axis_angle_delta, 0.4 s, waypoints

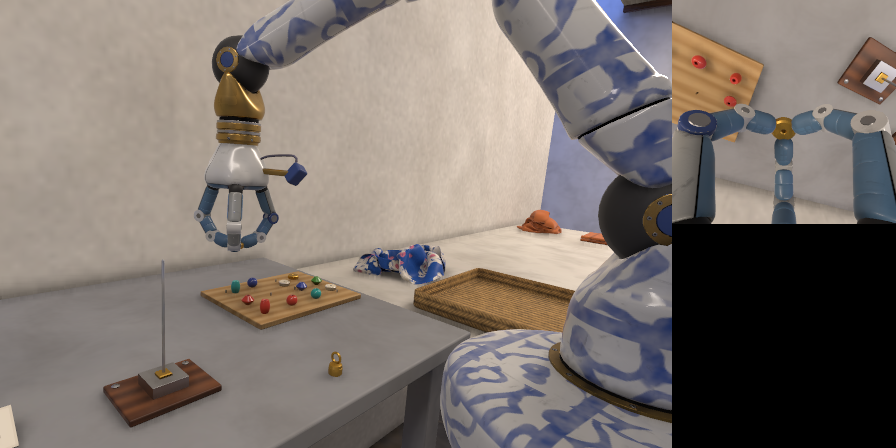R 474 270 132, 1 0 -100, -11 99 0, 17, tips 0 -17 131, 14 8 131, -14 8 131. Base. Camera -72 486 272, 80 -58 -16, -57 -82 7

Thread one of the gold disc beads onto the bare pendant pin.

position: -5.8 6.6 3.7; rotation: 0.01 0.89 -0.45 0.4; gripper: 0.2; thumb: 0.0 0.7 -0.4; index: -1.1 -0.7 -0.8; middle: 1.0 -0.5 -0.6
base: 0.0 0.0 0.0
